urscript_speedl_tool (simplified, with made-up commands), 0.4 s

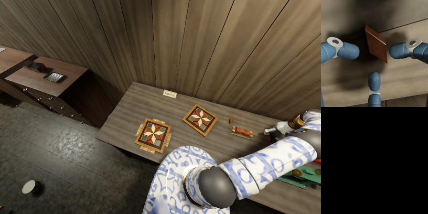R 753 736 267, 0 100 -1, -39 1 92, 44, tips 0 -30 132, 26 15 133, -26 15 133. Base. Camera 1582, 0 83 56, 100 0 0

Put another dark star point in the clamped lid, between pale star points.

speedl(in_tool([0.001, 0.000, 0.007, 0.00, 0.00, 0.00]), a=5)
rq_move(176)
set_thumb([0.000, 0.000, 0.000])
set_index([0.000, 0.000, 0.000])
set_middle([0.000, 0.000, 0.000])
set_base([0.000, 0.000, 0.000])
